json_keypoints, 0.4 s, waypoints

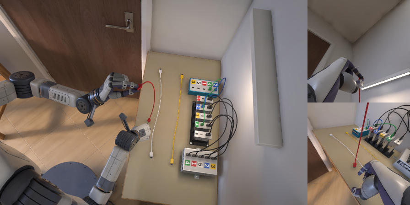R 499 -286 857, 15 37 -92, 76 -63 -13, 24, tips 15 21 125, 15 78 126, 6 43 74, -10 40 66, -22 39 60. L 512 -274 1276, 49 -87 8, -15 -17 -97, 0, tips 16 -38 123, 16 -56 124, 7 -45 63, -10 -43 56, -22 -42 51. Base. Camera 205 -489 2000, 37 17 -91, 49 -87 4
{"right": {"points": [480.9, -330.5, 967.3, 482.1, -272.1, 860.1, 516.0, -300.1, 854.4], "thumb": [15.0, 21.2, 124.6], "index": [14.8, 77.5, 125.8], "middle": [6.5, 43.4, 73.8], "ring": [-9.9, 40.4, 66.2], "little": [-21.6, 38.7, 60.0]}, "left": {"points": [453.0, -170.2, 1266.1, 510.5, -276.0, 1265.9, 513.5, -272.5, 1285.3], "thumb": [16.4, -37.5, 123.3], "index": [16.3, -55.6, 124.4], "middle": [6.5, -45.0, 62.6], "ring": [-10.1, -43.2, 56.2], "little": [-21.9, -41.8, 51.1]}, "base": [0.0, 0.0, 0.000]}

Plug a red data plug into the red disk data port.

{"right": {"points": [491.1, -269.1, 958.4, 487.9, -251.7, 838.4, 518.5, -267.4, 840.3], "thumb": [15.0, 25.6, 124.1], "index": [14.9, 68.4, 125.4], "middle": [6.5, 43.4, 73.9], "ring": [-10.0, 40.5, 65.5], "little": [-21.2, 39.2, 59.7]}, "left": {"thumb": [16.7, -55.6, 116.3], "index": [20.0, -37.1, 115.7], "ring": [-10.4, -43.0, 55.9], "little": [-21.6, -41.8, 51.2]}}
